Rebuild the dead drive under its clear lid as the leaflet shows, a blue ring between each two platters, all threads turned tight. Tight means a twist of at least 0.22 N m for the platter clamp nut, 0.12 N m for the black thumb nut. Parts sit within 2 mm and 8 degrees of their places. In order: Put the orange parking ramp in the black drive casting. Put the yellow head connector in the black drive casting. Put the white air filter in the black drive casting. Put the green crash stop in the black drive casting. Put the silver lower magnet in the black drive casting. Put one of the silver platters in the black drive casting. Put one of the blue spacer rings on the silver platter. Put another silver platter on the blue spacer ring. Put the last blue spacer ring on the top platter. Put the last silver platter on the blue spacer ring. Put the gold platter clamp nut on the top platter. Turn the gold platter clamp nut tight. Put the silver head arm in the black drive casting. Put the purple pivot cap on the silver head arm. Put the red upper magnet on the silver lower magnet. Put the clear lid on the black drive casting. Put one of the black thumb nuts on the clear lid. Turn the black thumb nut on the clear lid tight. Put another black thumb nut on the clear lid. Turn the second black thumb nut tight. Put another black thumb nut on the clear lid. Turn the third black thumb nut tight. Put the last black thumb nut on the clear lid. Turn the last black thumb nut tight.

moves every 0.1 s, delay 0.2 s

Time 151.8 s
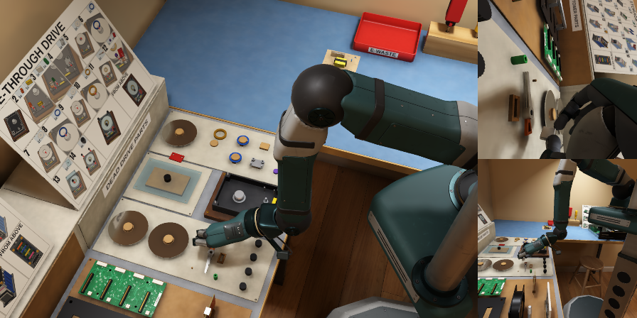C552 R477782414455573551414479454004t518533606i519559608m506544567e528659403

R498506505510495500500
R500506503505498500500
R500504501502499500500
hold
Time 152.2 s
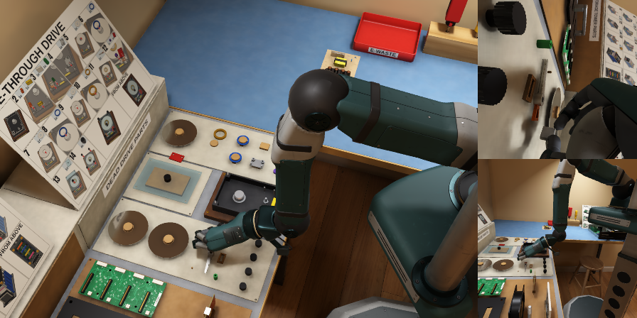C552 R476784417451564559418489444004t518533606i519559608m506544567e527662404

hold
hold
R500501500
R501503500
hold
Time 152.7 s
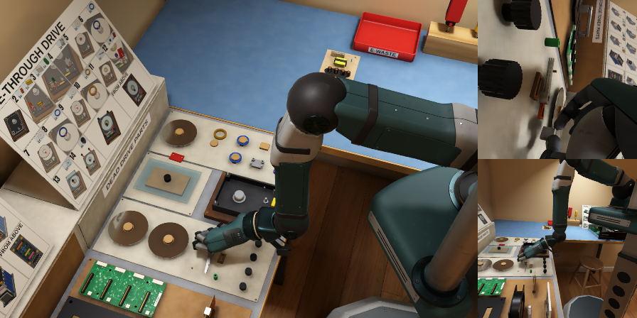C552 R476785417451564560418490444004t518533606i519559608m506544567e527663404

R500501500
hold
hold
Ri500498499m500500501
Rt500501500i500499500
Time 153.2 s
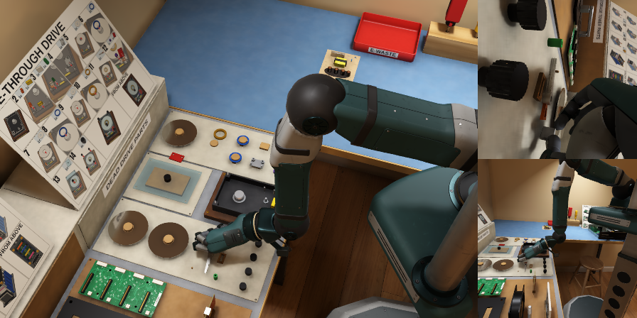C552 R476785417451564560418489444004t518533606i519559608m506544567e527664404

Rt500499500i500501500m500500499
Rt500496502i500503500m500500499
Rt500494502i500506500
Rt499496500i499505500m500500504
